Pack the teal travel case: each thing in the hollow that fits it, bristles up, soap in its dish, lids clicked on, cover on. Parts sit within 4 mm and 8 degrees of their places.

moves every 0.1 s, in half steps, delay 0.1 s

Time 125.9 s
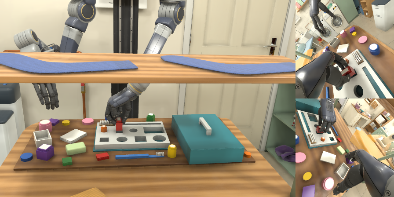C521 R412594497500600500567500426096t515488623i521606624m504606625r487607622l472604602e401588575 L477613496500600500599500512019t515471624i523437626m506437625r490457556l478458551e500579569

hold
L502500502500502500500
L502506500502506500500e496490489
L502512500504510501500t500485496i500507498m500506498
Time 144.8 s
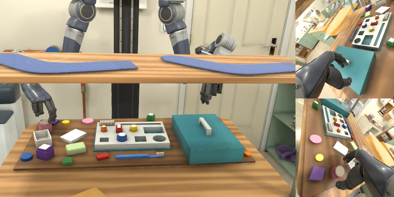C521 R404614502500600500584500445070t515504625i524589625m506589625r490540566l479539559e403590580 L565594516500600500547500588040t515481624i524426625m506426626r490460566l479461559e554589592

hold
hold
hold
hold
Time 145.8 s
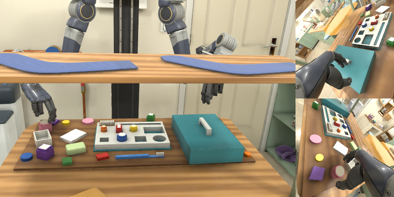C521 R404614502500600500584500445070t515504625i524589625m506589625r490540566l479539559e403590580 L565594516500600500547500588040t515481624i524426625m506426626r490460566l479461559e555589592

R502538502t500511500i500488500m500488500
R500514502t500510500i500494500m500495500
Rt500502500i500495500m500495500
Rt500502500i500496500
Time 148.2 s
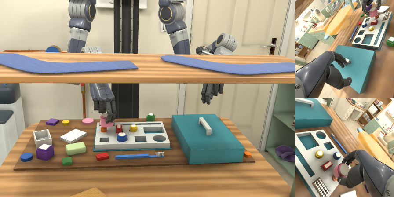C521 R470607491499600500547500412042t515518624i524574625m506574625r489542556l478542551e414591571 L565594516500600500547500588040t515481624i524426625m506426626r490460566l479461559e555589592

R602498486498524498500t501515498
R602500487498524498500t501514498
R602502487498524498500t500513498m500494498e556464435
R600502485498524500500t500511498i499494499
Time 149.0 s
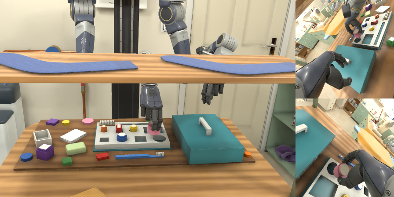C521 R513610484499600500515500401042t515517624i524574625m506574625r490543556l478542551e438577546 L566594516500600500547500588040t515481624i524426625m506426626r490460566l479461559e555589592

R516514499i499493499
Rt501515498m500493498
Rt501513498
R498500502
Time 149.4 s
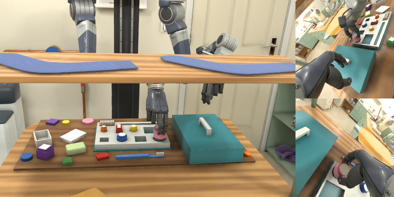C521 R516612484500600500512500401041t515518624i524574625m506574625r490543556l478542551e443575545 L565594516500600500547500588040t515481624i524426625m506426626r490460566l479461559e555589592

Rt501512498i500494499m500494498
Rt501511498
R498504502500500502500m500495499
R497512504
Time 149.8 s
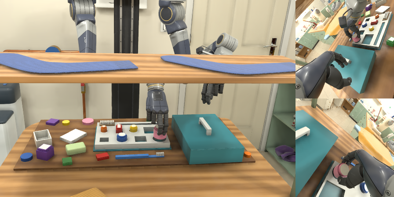C521 R517613484500600500512500401041t515518624i524574625m506574625r490543556l478542551e443575546 L566594516500600500547500588040t515481624i524426625m506426626r490460566l479461559e555589592

R497520504500500502500t501513498i499494499
R497524504
R498514502
R498504502
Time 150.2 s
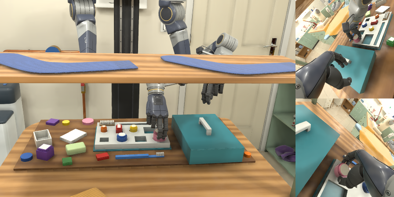C521 R517617484498600500512500401041t515518624i524574625m506574625r490543556l478542551e443575546 L566594516500600500547500588040t515481624i524426625m506426626r490460566l479461559e555589592

hold
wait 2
Lt500503501i499496501m499504498
Lt500513502i497485502m499518487
Lt500524500i494477500m499530467
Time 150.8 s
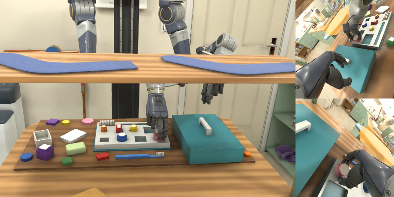C521 R516618484499600500512500401041t515518624i524574625m506574625r490543556l478542551e443575546 L566594516500600500547500588041t515482625i524423626m506428624r490460566l479461559e555589592

Lt500527498i493477498m500525458
Lt500520497i494483497m501513464
Lm501502480
hold
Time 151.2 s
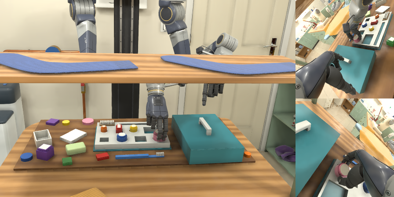C521 R516618484499600500512500401041t515518624i524574625m506574625r490543556l478542551e443575546 L566594516500600500547500588070t515511623i516396624m506457577r490460566l479461559e555589592

Lm500500497
R498500502t501509499i499495499 Lt500496501i499504501
R498506502t500503500i500498500m500498500 Lt500489501i499512501
R498512502t500499500i500501500m500501500 Lt500488501i500512500
R498510502t500498500i500502500m500503500 Lt500488499
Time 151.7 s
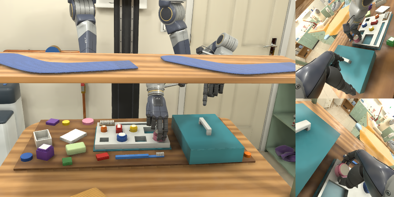C521 R516618484498600500512500401042t515517624i524574625m506574625r490543556l478542551e443576547 L566594516500600500547500588064t515508624i515402626m506457574r490460566l479461559e555589592

R498502502t500497500i500504500m500504500 Lt500490494i500508490
R497494504t500496500i500505500m500505500 Lt500488486i501512482
R498482502t500493500i500509500m500507500r500498503l501498502 Lt501489484i501511484
R498458500t500496500r500497504l500499503 Lt501490488i501509491
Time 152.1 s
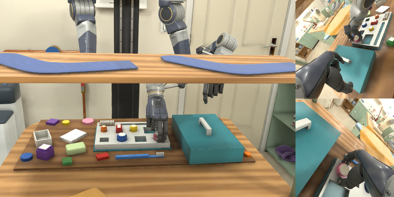C521 R516619484498600500512500401049t515514624i524577625m506578626r490543556l478542551e443576547 L566594516500600500547500588039t515492619i515418617m506457574r490460566l479461559e555589592

R496434501i500504500r500498506l501498506 Lt501489495i500506499
R479418504500498500500r500499504l500500504 Lt500496498i500502499m500500499
R458412507500494500500l500499502e470494485 L494498499t500498499i500503500m500499500
R429430512500488500500r500500502l500500502e448508495 L473498481498494500500t500498499i500504499m500499500
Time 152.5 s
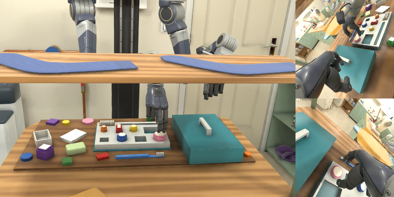C521 R515606484499600499513500401059t515510624i524584625m506584625r490540562l478540556e443574545 L566594516500600500547500588023t517479607i516427608m506457574r490460566l479461559e555589592

R406454514502484500500r500500502 L450498461498486500500m500500501
R394474514502482500500r500500502 L430498445500482500500t500497500i500503500
R390484515500482500500r500500502l501500501 L420500437500478500500t500499500i500501500
R390492515500482500500r500500502 L418500433500476500500t501497499i501504499m500500498r500500499l500500499
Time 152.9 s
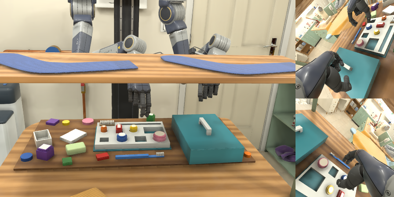C521 R497595486499600499523500403059t515510624i524584625m506584625r490540564l478540558e429579547 L556594508500600500540500592019t516478607i517430608m506456575r490460566l479461559e553589589

R392498515502482500500l500500501 L418498433498476500500t501498500i500500499m500500499r500500501l500500501
R392500515502482500500l500499501 L416498432498478500500t500498499i500502499r500499500l500500499
R391500517502482500500e454522551 L416498432498478500500t500500501i500498500m500500501r500500501l500500501
R394498516500482500500e461518548 L416498432498476500500i500499501
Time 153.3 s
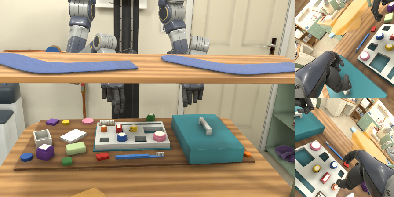C521 R473594490500600499537500407059t515510624i524584625m506584625r490540566l478539559e417586560 L538594493500600500523500597016t517475606i517432607m506456573r490460566l479461559e550587580

R394498516500484500500e472514546 L418500433500476500500t500501500
R392500515502484500500 L418502433500476500500
R392500515502482502500 L418506433498476500500
R394500516500482502500 L420514433498478500500
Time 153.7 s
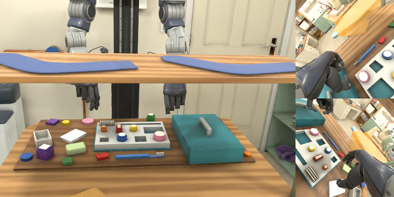C521 R449594493500600500548500412059t515510624i524584625m506584625r490540566l478539560e410590571 L520595477500600501505499600017t517476606i517431608m506456574r490460566l479461560e546582567

R394498516500482500500 L424526436498478500500
R396500516500482500500 L435546444498480500500
R400500515500482500500 L449568456498484500500
R416498514502486500500 L472584477e479494492
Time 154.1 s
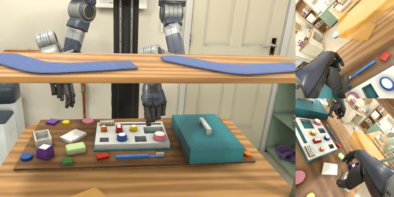C521 R425594496500600499560499420059t515510624i524584625m506584625r490540566l478539560e406590576 L503601463500600500489500599017t517476606i517431608m506456574r490460566l479461560e536575555

R437498511502490502500 L493590495
R468498507500494502500 L504578503
L505560505
R502498502 L506532503
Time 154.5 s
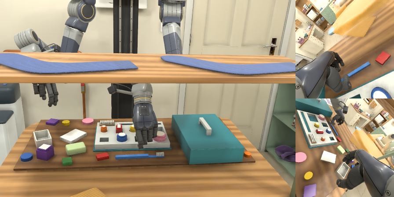C521 R411594498500600499566499425059t515510624i524584625m506584625r490540566l478539560e402589576 L499620460501600500485500599017t517476606i517431608m506456574r490460566l479461560e533575556

L504510503500498500500
hold
hold
hold
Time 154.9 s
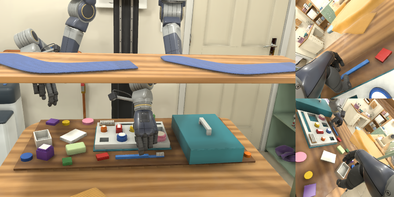C521 R411594498500600499566500425059t515510624i524584625m506584625r490540566l478539560e402589576 L499623460501600500484500599017t517476606i517431608m506456574r490460566l479461560e532576556

hold
R504498501
L504498503
R504498503
hold
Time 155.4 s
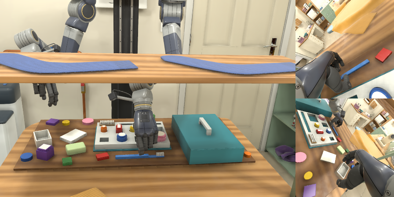C521 R411594498500600499566500425059t515510624i524584625m506584625r490540566l478539560e402589575 L499623460501600500484500599017t517476606i517431608m506456574r490460566l479461560e532576556

hold
hold
L501522504500502500500t500495500i500505500
L501542504
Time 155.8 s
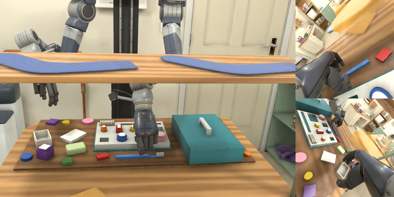C521 R412594498500600499566500425059t515510624i524584625m506584625r490540566l478539560e402589575 L499623460501600500485500599017t517476606i517431608m506456574r490460566l479461560e533576556

L501534504i500505500
L502512502i501505500
Li501505500
Lt501498500i501505500
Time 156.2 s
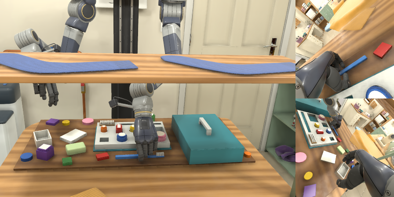C521 R411594498500600499566500425059t515510624i524584625m506584625r490540566l478539560e402589575 L499630460501600500485500599009t517471606i518437608m506456574r490460566l479461560e532576557

Lt500497500i500505500
Lt500496500i500505500
Lt500496500i500505500
Lt500496500i501506499
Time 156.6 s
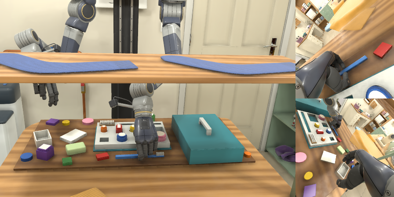C521 R411594498500600499566500425059t515510624i524584625m506584625r490540566l478539560e402589575 L499630460501600500485500599003t517468606i518443608m506456574r490460566l479461560e532576557

Lt500500499i500502498r500500499l500500499
Lt501498498i501504497m500500498r500500498l500500498
L500498502t501495497i501506496m500500497r500500497l501500497
L500492502i501505497m500500497r500500497
L501476504t500494498i501507497m500500497r500500497l501499497
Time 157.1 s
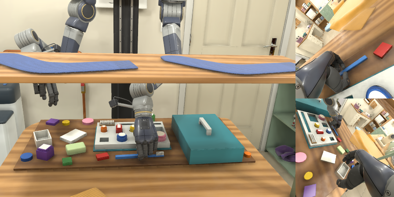C521 R411594498500600499566500425059t515510624i524584625m506584625r490540566l478539560e402589575 L499630460501600500485500599002t518467606i519444608m506456573r490460565l479461558e532576557

L503460509t500494497m500500497r500500497
L502448525m500500497r500500497l500500498
L500442545500502500500m500500497r500500497l500500498
L500450569
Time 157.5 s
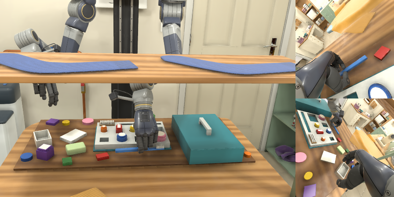C521 R411594498500600499566500425059t515510624i524584625m506584625r490540566l478539560e402589575 L499622462501600500485500599001t518466606i518444609m506456569r490460561l479460555e533577558

L499462589498502500500m500500497r500499497l500499498
L498478603
L497490607500502500500m500500497l500499498e511540575
L497500609
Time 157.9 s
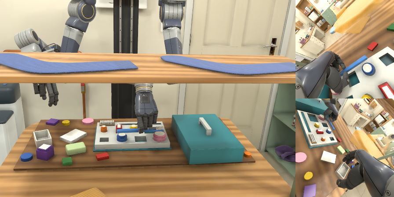C521 R412594498500600500566500425059t515510624i524584625m506584625r490540566l478539560e402589575 L499613480500600498487502599001t518466606i518444609m506456566r490459558l479459553e536586571

L497506607m500499498r499499499
L499514599500502500500
L499522587
L499530565i501507495r500499499l500499499
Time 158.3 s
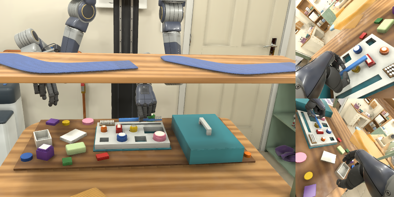C521 R412594498500600500566500425059t515510624i524584625m506584625r490540566l478539560e402589575 L498614502500600497488503599002t518466606i518444609m506455563r490459557l478459552e536593591

L499534540
L499524518
hold
L502500502
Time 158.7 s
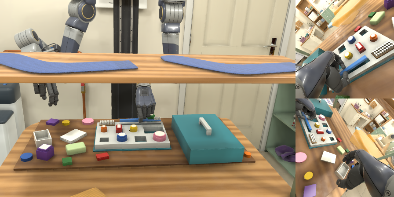C521 R412594498500600499566500425059t515510624i524584625m506584625r490540566l478539560e402589575 L498620512500600497488503599002t518466606i518443608m506455563r490458556l478458551e533595604

hold
L501500504
L502508502502502498500
L502514500502504498500
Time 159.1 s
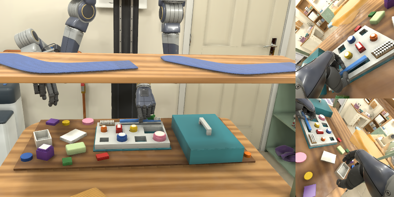C521 R412594498500600499566500425059t515510624i524584625m506584625r490540566l478539560e402589575 L498621512500600498488502599002t518466606i518443608m506455563r490458556l478458551e533595604

L502514500502504498500
L502512502
L502506502
hold
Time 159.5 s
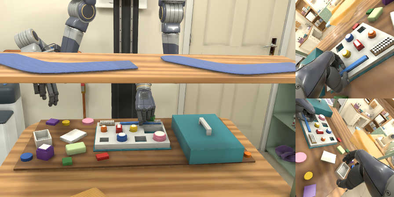C521 R412594498500600499566500425059t515510624i524584625m506584625r490540566l478539560e402589575 L498624512502600500490501600002t518466606i518443608m506455563r490458556l478458551e533595604

hold
R499498473500510500500t500496500i499504500m501504500 L502502502t500496498i501506497r500499500
R498500445500520500500t500488500i499512500m501513500 L502504502t500499499i500502499
R497514426500526500500t500481500i500518500m500519500 Lt500501500i500499500r500501500
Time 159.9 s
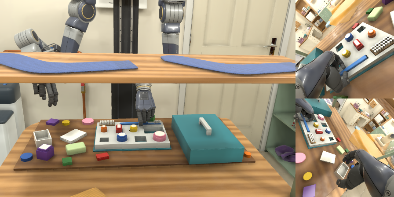C521 R411594496500600499564500423060t515509624i524584625m506584625r490540566l478539560e401588574 L498624512502600499490501600002t518466606i518443608m506455563r490458556l478458551e533595604

R497530422500528500500i500514500e491486470 Lt500503500i500498500r500501500
R498554441500522500500i500507499 Lt500504501i499496500
R500574467498514500500i500502499 Lt500505501i499495500
R502574490 L500494502t500506500i499490500m500501505r500501502l500502504
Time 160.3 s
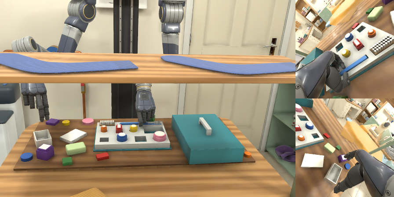C521 R410601480500600501549501413096t515491624i524602625m506603626r490540566l478539560e400586568 L498624512502600499490501600005t518469606i518442607m506455563r490458556l478458551e533595604

R502556500 L501484504i499491500m500502507r500501506l500501503
R502530502 L502458502t499502500i499495500m500501509r500501505l501502506
L502432502t500498500i500500501m500500506
L508410501500502500500i500502500m500499504r500500502l500500503
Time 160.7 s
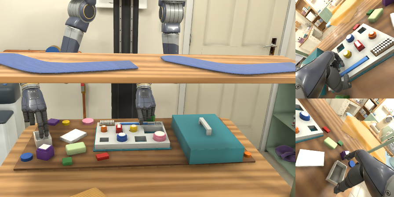C521 R410613478500600500547500412095t515491624i523599626m506603625r490540566l478539560e403588572 L498620512502600499490501600014t518474607i517433608m506457570r490459561l478459554e534595602

L522402502500504500500r500500502l500500502
L550414505500512500500r500500502l500500502
L580436508502520500500m500500501r500500502
R501498504 L600458509502526502500r500500502
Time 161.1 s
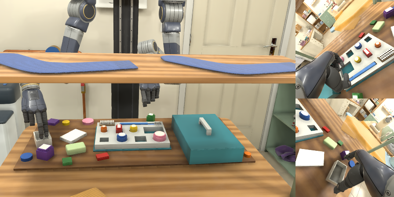C521 R410614478500600500547500412095t515491624i524599626m506603625r490540566l478539560e403589572 L504601512502600499495501600012t518472607i517434608m506456574r490460563l478460558e536594594

L608476509500528502500r500500502
L610488509500528500500r500500502l501501501
L610494509500528498500
L610498509500528500500e530494491
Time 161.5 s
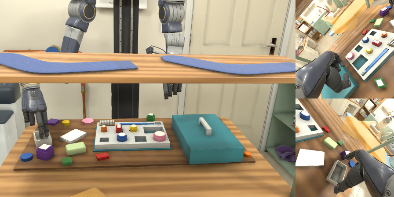C521 R410614479500600500547500412095t515491624i523599626m506603625r490540566l478539560e404589572 L526594514500600499515501599011t518472607i517434608m506456574r490460565l478460559e537594597

L610500509500528500500
L610500509500528500500
L604498508500526500500
L588498507500522500500
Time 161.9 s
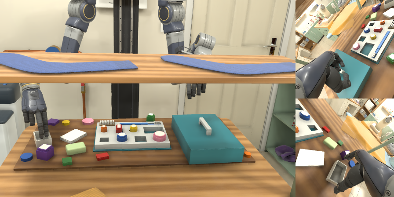C521 R410614478500600500547500412095t515491624i524599626m506603625r490540566l478539560e404589572 L551594515500600499536501593011t518472607i517434608m506456574r490460566l479461560e545593594

L568500508502518500500
L536500504
L510498502500502498500
hold
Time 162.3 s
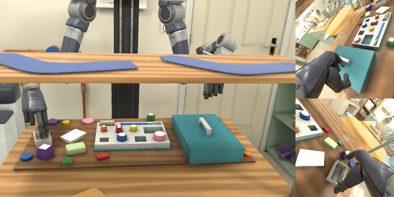C521 R411614478500600500547500412095t515491624i524599626m506603625r490540566l478539560e404589572 L566594516499600500547500588011t518472607i517434608m506456574r490460566l479461560e552590590

hold
hold
hold
R500500500 L500500502
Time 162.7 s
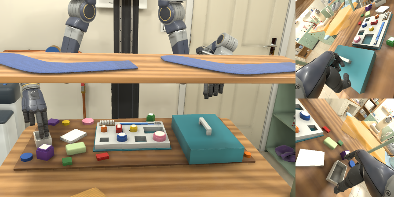C521 R410614479500600500547500412095t515491624i524599626m506603625r490540566l478539560e404589572 L566594516500600500547500588011t518472607i517434608m506456574r490460566l479461560e552590590

R498500500 L498500502
hold
hold
hold
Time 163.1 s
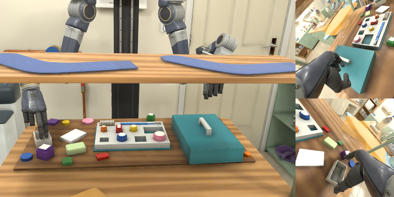C521 R410614478500600500547500412095t515491624i524599626m506603625r490540566l478539560e403588572 L565594516500600500547500588011t518472607i517434608m506456574r490460566l479461560e552590590

R499524504t500505501i500501499m500496500
R499548504t500513501i500493499m500489500
R502538502m500488500
R500514502t500510500m500489500
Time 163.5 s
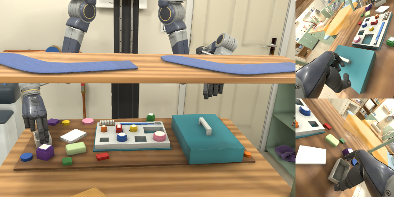C521 R410621478500600500547500412077t515501625i523592626m506594625r490540566l478539560e405590574 L565594516500600500547500588011t518472607i517434608m506456574r490460566l479461560e552590590

Rt500501499m500495500
R500500502t500496500i500496500m501500500
Rt500512500i500494500m500494499r500500499l500500499
Rt501528499i499487501m500487499r500500497l501500497
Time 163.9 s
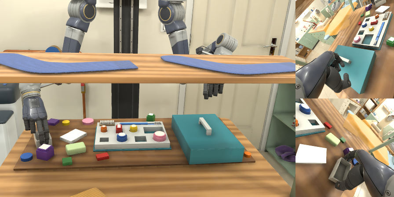C521 R410621478500600500547500412075t515500625i523591625m506591625r490540566l478539560e405590574 L565594516500600500547500588011t518472607i517434608m506456574r490460566l479461560e552590590

R500498502t502540495i499482500m499482497
R500492502t502535496i499483500r500500497l501501497
R504476503500498502500t502532496r500500497l501501497
R510460504t502530497m500484498
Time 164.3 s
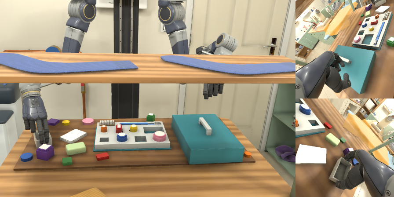C521 R410620478500600500547500412070t515505625i523590626m506590625r490540563l479539556e405590574 L565594516500600500547500588011t518472607i517434608m506456574r490460566l479461560e552590590

R527448509500492500500t501528497i499485499r500500497l500500498
R547444512500482500500t501527497m500485498r500501497l500500498
R572452517500474500500t501526498i499486500m500486499l500500498
R592464522502468498500t501525498i500488500m500488498r500501497l500501498
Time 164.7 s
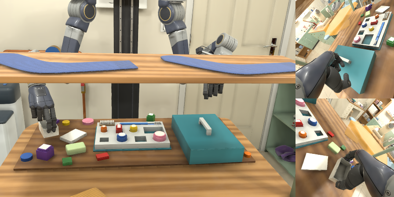C521 R418609480499600499555500416070t515504625i523589625m506589625r490540559l479540553e404589571 L565594516500600500547500588011t518472607i517434608m506456574r490460566l479461560e552590590

R601476524502466500500t501522499i500490500m500489499
R603486524500464500500t500521499i500490500m500490499r500501498l500501499e503494482
R605494527500464498500t500519499i499491500l500501499
R605498527500464498500m500491499r500501499
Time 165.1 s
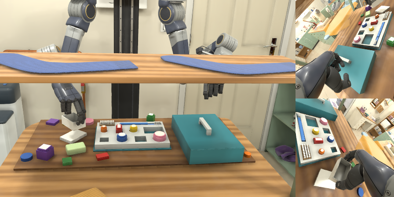C521 R441605485499600500575501434071t515504625i524589625m506589625r490541557l478541552e405588568 L565594516500600500547500588011t518472607i517434608m506456574r490460566l479461560e552590590

R605500525500464500500t501518499i499492500r499501499
R603498524500464500500t501518500r499502499
R605498525500464498500t501516500i500493500m500492499
R605500525500464498500t500515500m500493499r500501500
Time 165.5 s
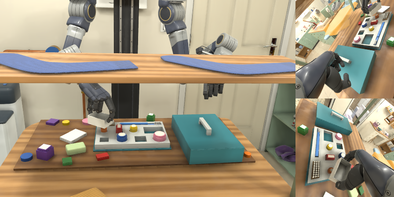C521 R467605491499600500592501460071t515503624i523589625m506589625r490543556l478542551e410585560 L565594516500600500547500588011t518472607i517434608m506456574r490460566l479461560e552590590

R605500527498464498500i500494500
R603498526498464498500t500515500
R603502526500464500500t501514500
R603506524500466500500e541468450
